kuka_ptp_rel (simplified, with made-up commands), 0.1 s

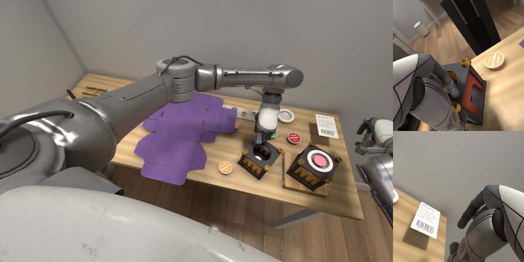R joints 12 43 -22 121 9 -67 42, 625 -336 992, 31 -5 -95, 95 0 31, 14, tips 16 29 122, 18 72 124, 7 47 80, -11 43 71. L joints 67 15 -67 68 103 -94 -101, 564 -32 904, 0 0 -100, 96 27 0, 14, tips 16 -30 122, 18 -72 124, 6 -47 79, -11 -44 71. Torso joints 824. Base. Head 24 56. Camera 121 27 1511, 51 23 -83, 40 -92 0

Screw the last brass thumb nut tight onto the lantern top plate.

R: GRIP(13.9)
L: PTP_REL {A1 0.09, A2 -0.13, A3 0.36, A4 -0.20, A5 0.10, A6 0.48, A7 1.28}
L: GRIP(13.7)
